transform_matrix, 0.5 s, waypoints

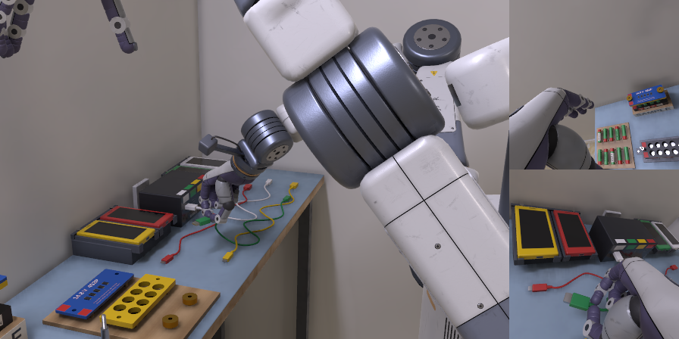R 407 -495 866, 20 10 -98, 48 -88 1, 0, tips 17 37 106, 19 53 107, 6 44 65, -10 42 59, -21 41 53. L 529 -50 1260, 0 0 -100, -100 0 0, 96, tips 15 12 123, 21 -106 124, 4 -106 125, -13 -107 122, -28 -104 102. Base. Camera 364 593 1337, -3 -95 -32, -100 4 0
right matrix: 0.856 0.477 0.197 0.407 0.466 -0.879 0.101 -0.495 0.221 0.005 -0.975 0.866; gripper: 0.000; thumb: 0.017 0.037 0.106; index: 0.019 0.053 0.107; middle: 0.006 0.044 0.065; ring: -0.010 0.042 0.059; little: -0.021 0.041 0.053
left matrix: 0.001 -1.000 0.000 0.529 -1.000 -0.001 0.000 -0.050 0.000 0.000 -1.000 1.260; gripper: 0.096; thumb: 0.015 0.012 0.123; index: 0.021 -0.106 0.124; middle: 0.004 -0.106 0.125; ring: -0.013 -0.107 0.122; little: -0.028 -0.104 0.102
base: 0.000 0.000 0.000

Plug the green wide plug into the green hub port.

right matrix: 0.966 -0.108 0.233 0.390 -0.104 -0.994 -0.027 -0.600 0.235 0.002 -0.972 0.865; thumb: 0.018 0.041 0.104; index: 0.019 0.051 0.106; middle: 0.006 0.045 0.066; ring: -0.010 0.042 0.058
left matrix: 0.001 -1.000 0.000 0.529 -1.000 -0.001 0.001 -0.050 -0.001 0.000 -1.000 1.260
base: 0.000 0.000 0.001
